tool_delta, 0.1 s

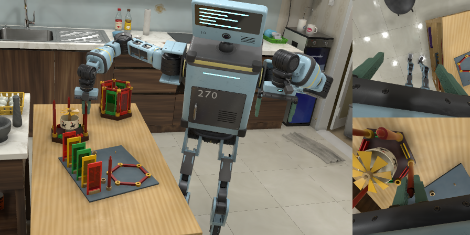R -361 863 1906, 0 100 0, 100 0 9, 13. L 422 565 1380, 0 100 0, -99 0 15, 110. Base. Camera 1025, 5 41 91, 99 -11 0

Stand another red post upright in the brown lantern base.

R500500505500500500494 L500500500 B500500500
